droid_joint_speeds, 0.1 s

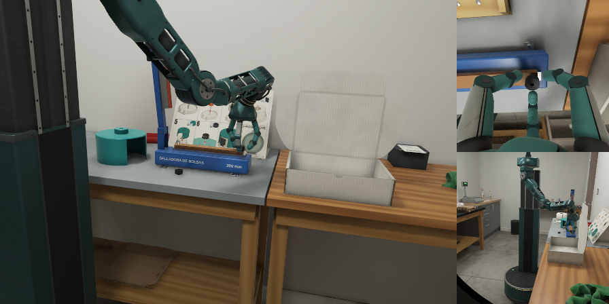R joints -57 38 64 40 -99 98, 293 460 94, 0 0 -100, 84 -54 0, 42, tips 0 -29 152, 25 14 152, -25 15 152. Torso joints 757. Base. Camera 489 -660 373, -20 94 -26, 97 22 4

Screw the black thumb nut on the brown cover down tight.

[-0.04, 0.24, -0.51, -0.07, -0.37, -0.87, 0.73, 0.000, 0.009, 0.001, -0.010, -0.009, 0.000, 0.015, -0.002, -0.001, 0.000, 0.000, 0.000, 0.00]
